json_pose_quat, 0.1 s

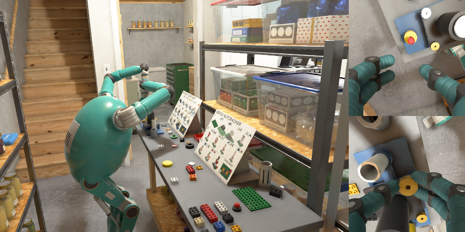R 353 159 138, -2 -1 -100, -89 45 1, 16, tips 0 -17 145, 12 15 146, -12 16 146. L 441 347 242, -1 0 -100, -58 -81 0, 31, tips 0 25 145, 12 -23 147, -12 -23 147. Base. Camera -397 -1631 683, 47 84 -27, 87 -49 -3
{"right": {"position": [0.353, 0.159, 0.138], "rotation": [0.009, 0.524, -0.851, 0.000], "gripper": 0.016, "thumb": [0.000, -0.017, 0.145], "index": [0.012, 0.015, 0.146], "middle": [-0.012, 0.016, 0.146]}, "left": {"position": [0.441, 0.347, 0.242], "rotation": [0.001, -0.952, 0.307, 0.004], "gripper": 0.031, "thumb": [0.000, 0.025, 0.145], "index": [0.012, -0.023, 0.147], "middle": [-0.012, -0.023, 0.147]}, "base": [0.000, 0.000, 0.000]}

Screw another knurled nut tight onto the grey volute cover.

{"right": {"position": [0.360, 0.183, 0.114], "rotation": [0.001, 0.525, -0.851, -0.001], "gripper": 0.001, "thumb": [0.000, -0.010, 0.143], "index": [0.012, 0.008, 0.144], "middle": [-0.012, 0.011, 0.145]}, "left": {"gripper": 0.032, "thumb": [0.000, 0.024, 0.145], "index": [0.012, -0.024, 0.147], "middle": [-0.012, -0.024, 0.147]}}
